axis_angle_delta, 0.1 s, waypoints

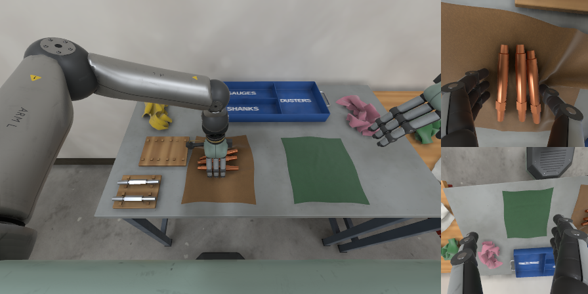R 405 -446 288, 0 0 -100, 0 100 0, 126, tips 0 -75 145, 23 74 147, 0 74 147, -23 74 147. L 490 14 18, 0 0 -100, 100 1 0, 87, tips 0 52 146, 23 -52 147, 0 -52 147, -23 -52 147. Base. Head 0 54. Camera 127 -2 625, 58 0 -81, 0 -100 0

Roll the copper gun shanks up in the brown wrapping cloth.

right position: 0.0 0.0 0.0; rotation: -0.67 -0.74 -0.04 0.1
left position: -0.2 0.0 -0.1; gripper: 6.8; thumb: 0.0 -0.5 0.0; index: 0.0 0.4 0.0; middle: 0.0 0.3 0.0; ring: 0.0 0.4 0.0
base: 0.0 -0.1 0.0
head: -0.1 0.0
